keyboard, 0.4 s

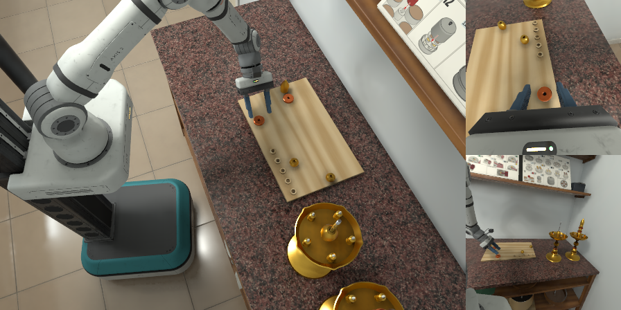R 69 989 657, 19 74 -64, -96 0 -29, 52. Base. Camera 1060, -2 89 45, 100 2 0

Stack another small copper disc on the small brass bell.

> d1 f27 s1
